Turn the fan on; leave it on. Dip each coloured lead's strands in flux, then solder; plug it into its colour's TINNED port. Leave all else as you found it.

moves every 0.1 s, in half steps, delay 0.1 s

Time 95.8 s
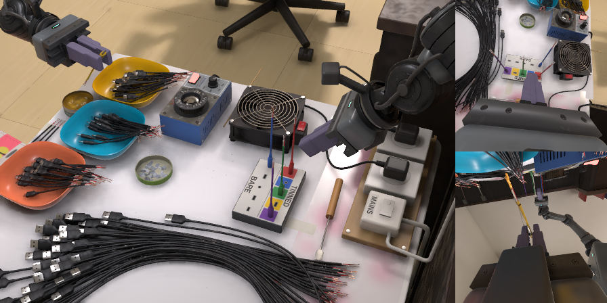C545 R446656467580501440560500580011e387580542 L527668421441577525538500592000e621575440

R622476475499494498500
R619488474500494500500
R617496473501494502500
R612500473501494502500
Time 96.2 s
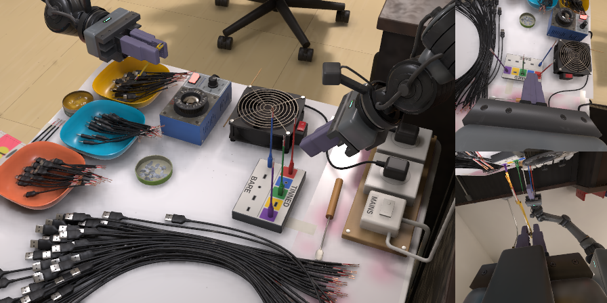C545 R472650461582500443557500582011e389584537 L528668421441577524538500592000e621575440

R600506476500496500500
R569520484500498500500
R536534492
R512538497
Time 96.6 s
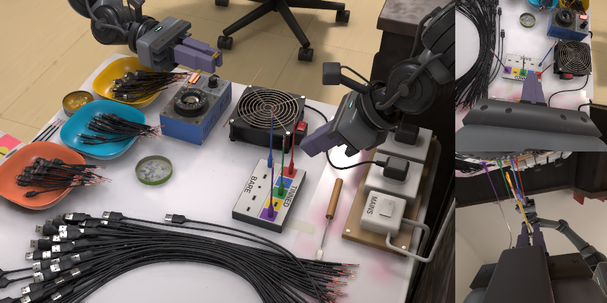C545 R494652455584500445555500584011e396594531 L528668420441577524538500592000e621575440

R502532499
R498518501
hold
hold
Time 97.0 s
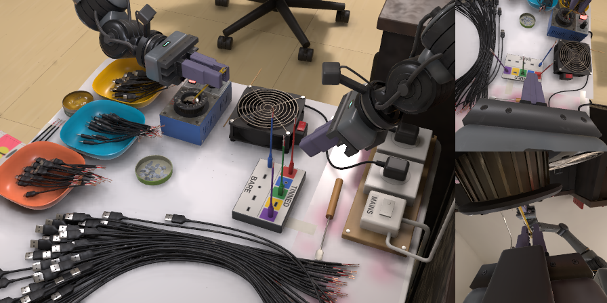C545 R495659455584500445555500584011e400598530 L528668421441577524538500592000e621575440

R500500500500498500500
hold
hold
hold
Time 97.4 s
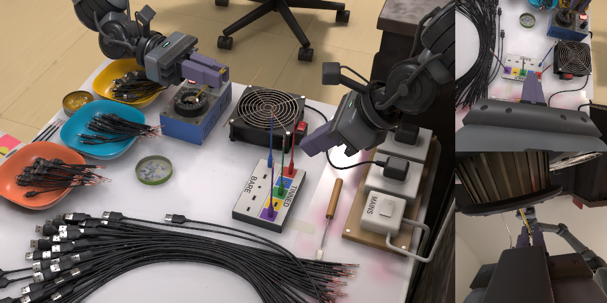C545 R495659455584500446554500584011e399598530 L528668421441577524538500592000e621575440

hold
hold
hold
hold
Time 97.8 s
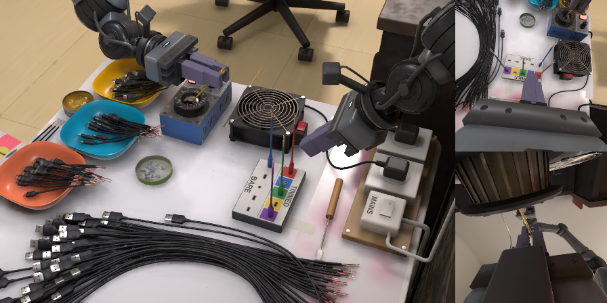C545 R495659455584500446554500584011e399598530 L528668421441577524538500592000e621575440

hold
hold
hold
hold
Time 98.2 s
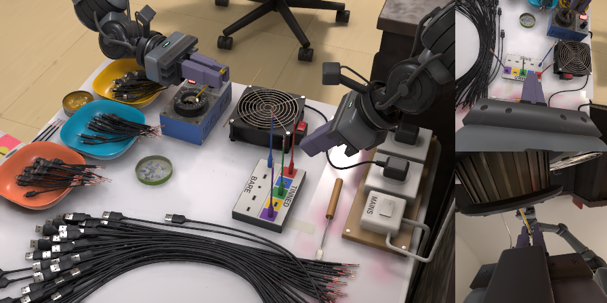C545 R495659455584500446554500584011e399598530 L528668421441577524538500592000e621575440

R500484500
R499466498504500498500
R498460490523502493500
R496464480548502484500
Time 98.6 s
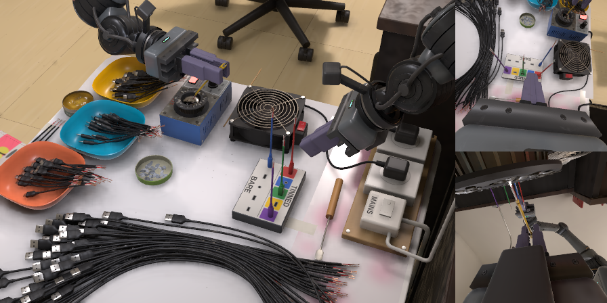C545 R495655455584500446554499584011e398596530 L528668421441577524538500592000e621575440

R498472468574504474500
R499484461592506466500
R500502459600508465500
R501516461602512464500
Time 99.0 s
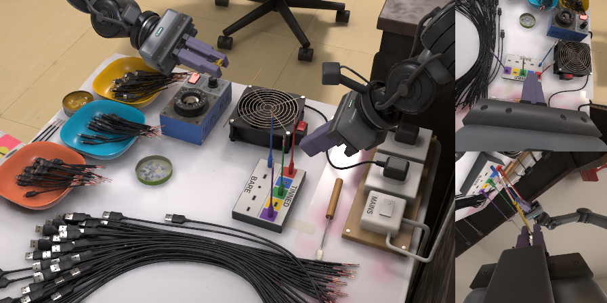C545 R495649449584512447551448568011e394592530 L527668421441577524538500592000e621575440

R503520460603518466500e507506471
R503520460604522468500
R501520461602526468500
R501520461602530470500
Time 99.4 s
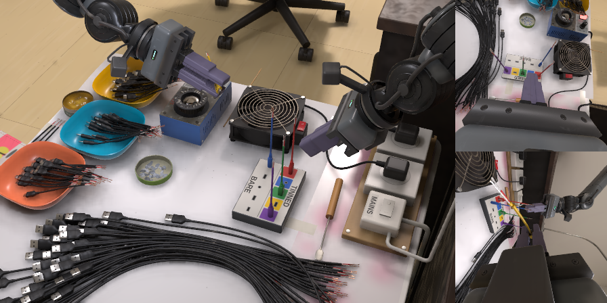C545 R495653440583529453534406502011e396593524 L528668421441577524538500592000e621575440

R501520461601534473500
R501520461598538474500
R501520461597542477500
R504522462596546480500
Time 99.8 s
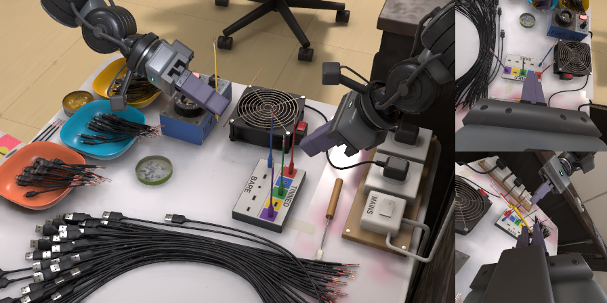C545 R495658431580544460505429430011e400597517 L528668421441577524538500592000e621575440

R514530460588546483500
R528540458575542488500
R550552458550530494500
R566560460528518499500
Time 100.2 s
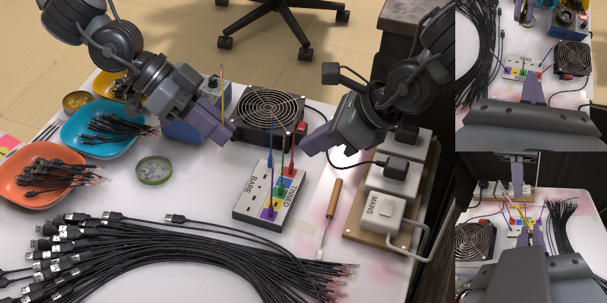C545 R498664422575558468470487406011e410603507 L527668421441577524538500592000e621575440

R569560469513510501500
R565554473
R552550478
R538544482
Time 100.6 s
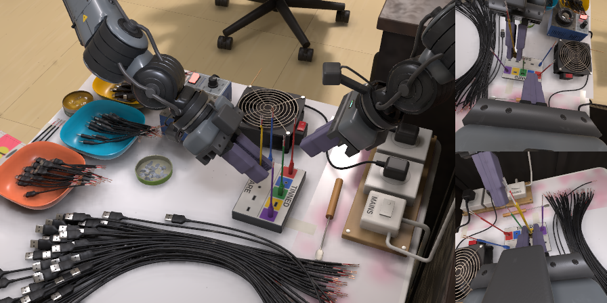C545 R513677414573561470462500408011e426609496 L528668421441577524538500592000e621575440

R520534492
R506526498
R498516501
hold
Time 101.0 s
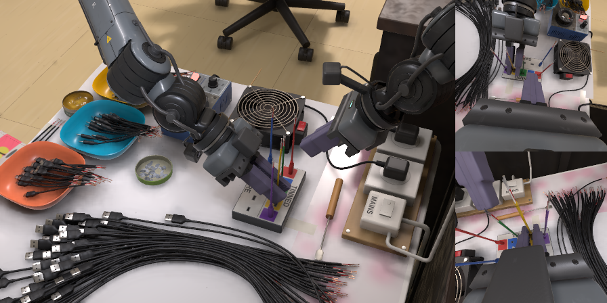C545 R518685412573561469461500408011e434611492 L528668421441577524538500592000e621575440

R500500500
hold
hold
hold
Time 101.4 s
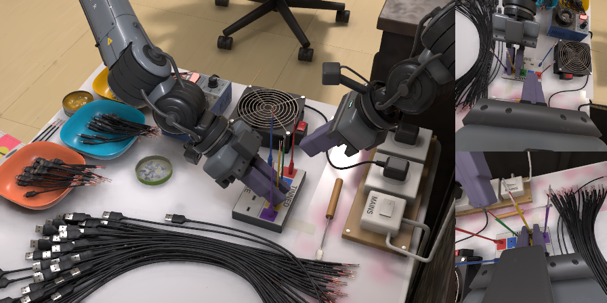C545 R518686412573561469461500408011e434611492 L528668421441577524538500592000e621575440

hold
hold
hold
hold
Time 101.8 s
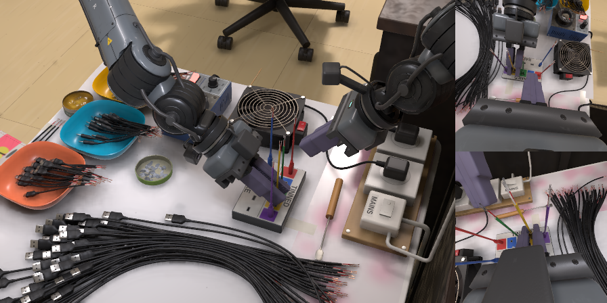C545 R518686412573561469461500408011e434611492 L528668421441577524538500592000e621575440

hold
hold
hold
hold
